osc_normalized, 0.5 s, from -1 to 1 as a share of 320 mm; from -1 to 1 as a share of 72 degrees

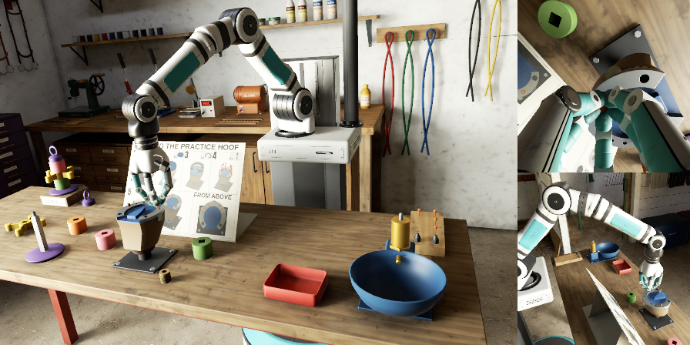R 605 -234 176, 0 0 -100, 5 -100 0, 4, tips 0 -10 146, 9 -3 147, 6 8 147, -6 8 146, -10 -3 147. Base. Camera 1463 436 596, -87 -37 -33, -36 93 -9

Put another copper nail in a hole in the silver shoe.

[0.001, 0.000, -0.029, 0.000, 0.000, 0.000, 1.00, 0.000, 0.000, 0.000, 0.000, 0.000, 0.000, 0.000, 0.000, 0.000, 0.000, 0.000, 0.000, 0.000, 0.000, 0.000, 0.000, 0.000, 0.000]
